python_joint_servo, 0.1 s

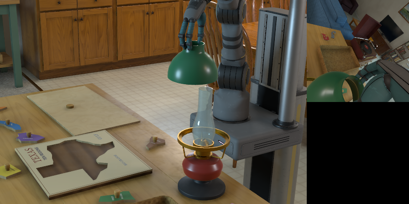R joints -39 13 0 52 -7 80 11, 425 284 418, -3 -1 -100, 89 45 -3, 49, tips 12 7 104, 17 69 105, 3 68 105. Torso joints 482. Base. Camera 1151 1360 720, -46 -82 -34, -87 49 1
arm.servo_j([-0.675, 0.230, 0.000, 0.913, -0.118, 1.395, 0.192])
arm.gripper.move(0.049)
arm.move_thumb(0.012, 0.007, 0.104)
arm.move_index(0.017, 0.069, 0.105)
arm.move_middle(0.003, 0.068, 0.105)
torso.move(0.482)
base.move(0.000, 0.000, 0.000)

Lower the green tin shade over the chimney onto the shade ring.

arm.servo_j([-0.734, 0.210, 0.038, 1.078, -0.138, 1.246, 0.227])
arm.gripper.move(0.035)
arm.move_thumb(0.014, 0.024, 0.103)
arm.move_index(0.017, 0.057, 0.104)
arm.move_middle(0.003, 0.062, 0.104)
